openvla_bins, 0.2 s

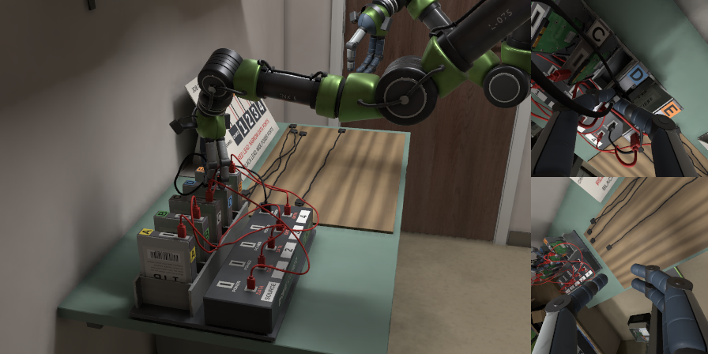R 228 -270 1427, -32 92 22, 71 8 70, 32, tips 0 -25 146, 12 24 147, -12 24 147. L -116 0 1218, -3 95 30, -40 -28 87, 11, tips 0 0 140, 12 -14 143, -12 -42 147. Base. Camera 690, -2 -90 -43

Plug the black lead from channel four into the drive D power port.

128 128 128 128 128 128 65 128 128 128 128 128 128 128 128 128 128 123 125 128 128 128 0 128 128 128 128 128 128 128 128 128 128 128 128
